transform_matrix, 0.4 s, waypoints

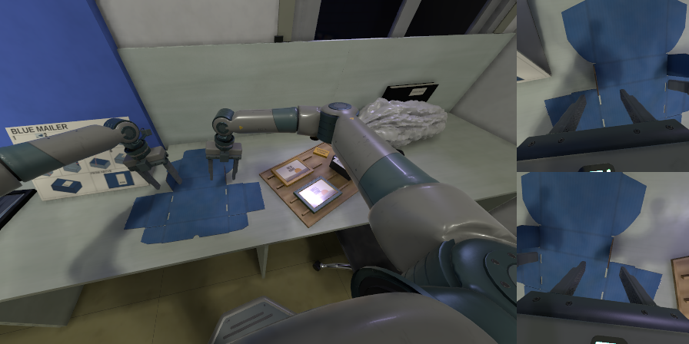R 653 -57 68, 3 17 -98, -17 -97 -17, 82. L 692 163 68, -3 -16 -99, -17 -97 17, 82. Base. Head -20 46. Camera 134 -28 614, 65 -24 -72, -34 -94 0
right matrix: 0.985 -0.172 0.033 0.653 -0.175 -0.970 0.171 -0.057 0.003 -0.174 -0.985 0.068; gripper: 0.082
left matrix: 0.985 -0.171 -0.029 0.692 -0.174 -0.971 -0.165 0.163 0.000 0.167 -0.986 0.068; gripper: 0.082
base: 0.000 0.000 0.000
head: -0.351 0.800

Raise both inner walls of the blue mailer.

right matrix: 0.984 -0.176 0.008 0.579 -0.176 -0.982 0.065 -0.127 -0.004 -0.065 -0.998 0.048; gripper: 0.096
left matrix: 0.985 -0.173 -0.011 0.647 -0.173 -0.983 -0.061 0.255 0.000 0.062 -0.998 0.049; gripper: 0.096
